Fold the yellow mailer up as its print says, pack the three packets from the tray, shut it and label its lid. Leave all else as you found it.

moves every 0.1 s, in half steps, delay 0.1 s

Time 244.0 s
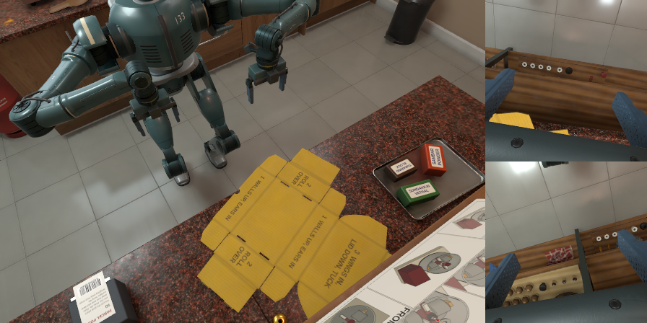C557 R422684408501600500589500546110e352641383 L511680436501600500589499547110e547636500

hold
R501500502
R503500505503502498500
R508500514508504498500
R514502522514506496500e502498499
R518500533519508493500e500494500
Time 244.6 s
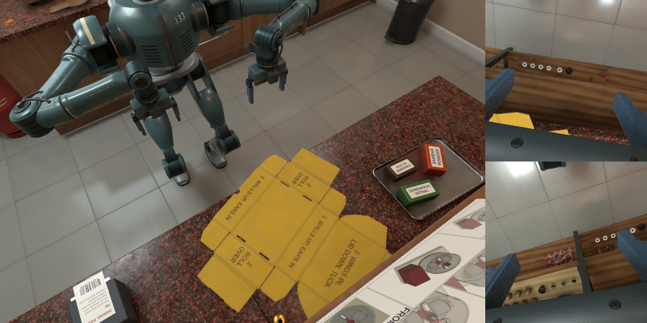C557 R423684409502600503589497545110e352641383 L511680436501600500589499547110e547636500

R523498542525510491500e504502500
R529494550530514491500e506502499
R536488558536518490500e509502499
R540480565543522490500e506500499 Le500502500
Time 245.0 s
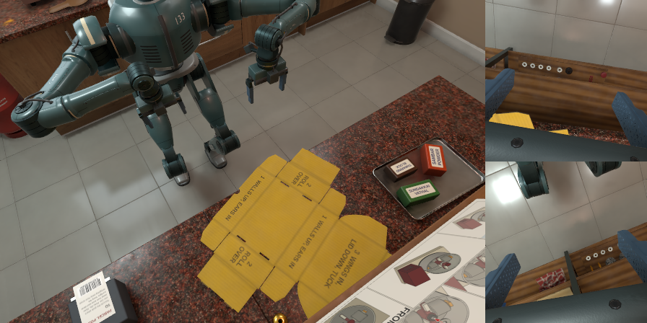C557 R428684418508598520592485536110e353641382 L511679436501600500589499547110e547636500

R545472569549526491500e509500499
R552462569551530492500e511502498
R558450568557534493500e509502499
R562438563563540496500e509502499
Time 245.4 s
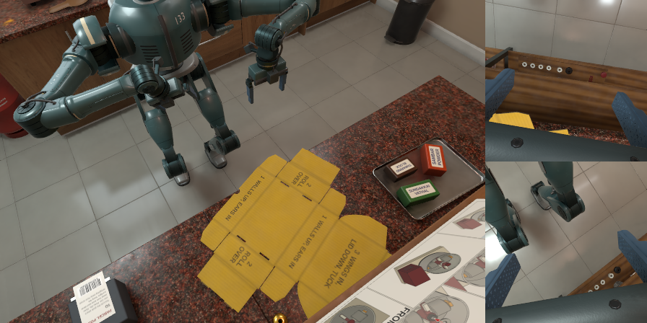C557 R438678433521584549595470510110e356641382 L511679436501600500589499547110e547636500

R570426553568544500500e511502498 Le501500502
R578418539573548504500e512502497 Le499498498
R583412520578552508500e512504497 Le499500498
R588408498580556512500e511504498 Le500500500
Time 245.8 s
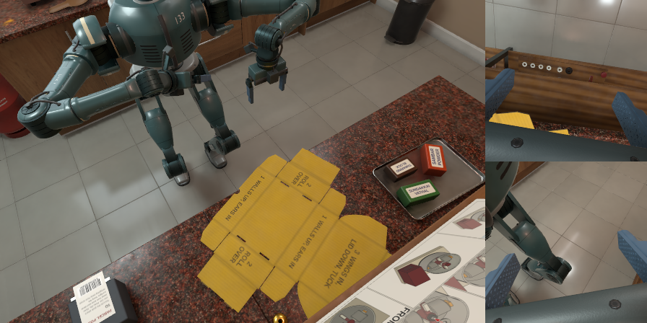C557 R453662444542553574591477465110e358641382 L511680436501600500589499547110e547636500

R592412474582558515500e513504499 Le500500500
R593420450584560519500e515504498 Le499500498
R593430426586562522500e515502498 Le499500498
R590444409586562525500e516502499
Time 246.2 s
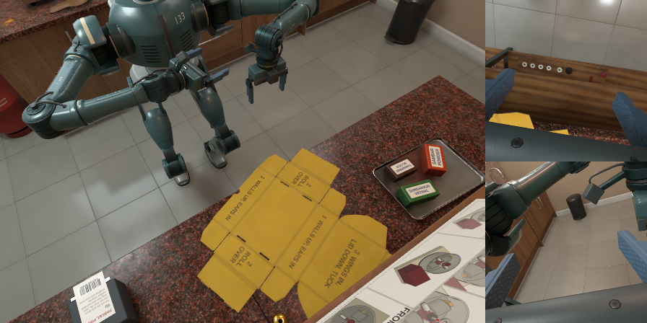C557 R472643439571513569567521428110e362641381 L511680436501600500589499547110e547636500

R582456393583562524500e520500497 Le499502498
R572470385581562525500
R559492382578562527500
R544514384577562530500e519494500
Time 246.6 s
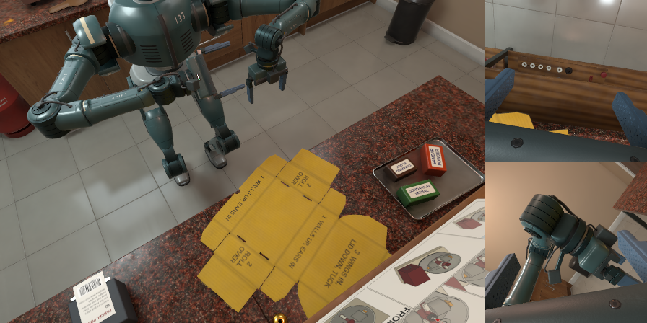C557 R490634417594496532525574437110e366640381 L511679436501600500589499547110e547636500

R531536390575560534500e522500501 Le500496500
R515556402570558537500e523500500
R497570419566556539500e522492501
R481586439564552543500e522496501
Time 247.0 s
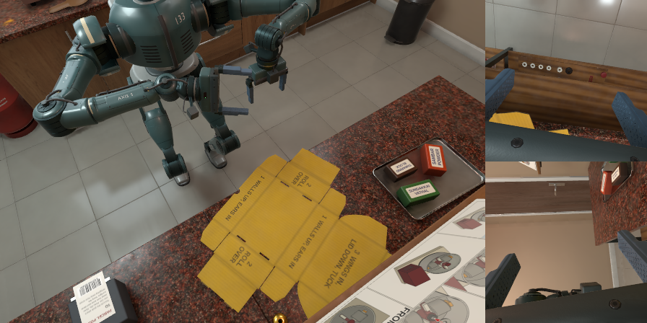C557 R497640394599514490485598485110e370639381 L511679436501600500589499547110e547636500

R468586456558548544500
R457586475553546545500
R448586492550542547500
R440576506545538547500e518492503
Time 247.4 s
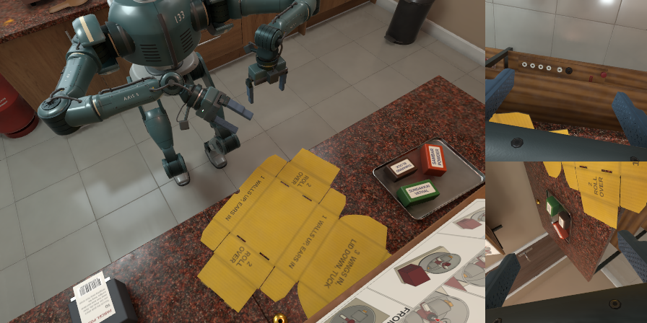C557 R490659384580553471460583538110e374637381 L511680436501600500589499547110e547635500

R435564517540532546500e518496503
R433552525536528546500e518494503
R434540531532524544500e515492502
R437532534528520542500e515496502
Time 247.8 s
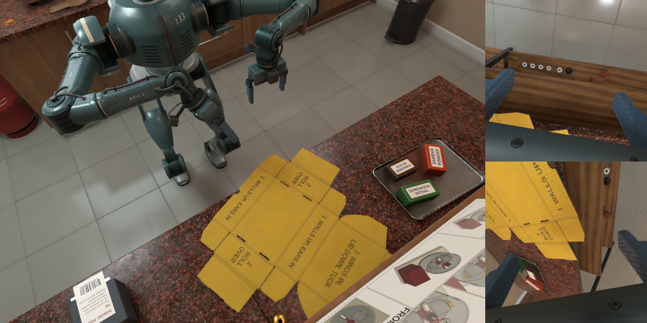C557 R477673387549584476451549572110e378635382 L511679436501600500589499547110e547636500

R438522533523516537500e515498502
R443514530519514535500
R451510528516512530500
R461504524513508525500
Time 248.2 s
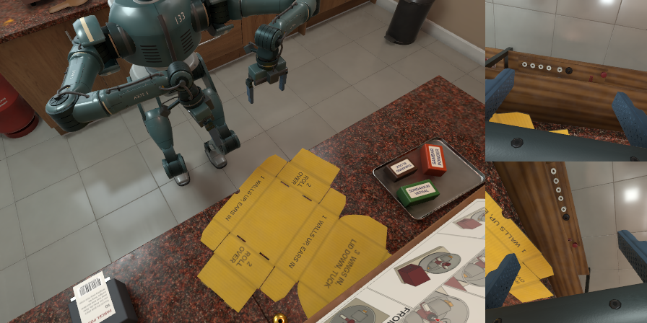C557 R463679394520597488451521585110e380635382 L511679436501600500589499547110e547636500

R467500518511506521500
R473500514508504516500
R483500510505502511500
hold
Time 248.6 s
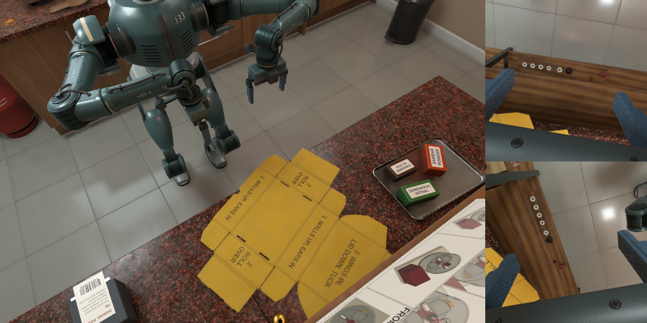C557 R456679399504600496454506588110e382634382 L511680436501600500589499547110e547636500

R498500501
hold
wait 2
B502498502
B506494507
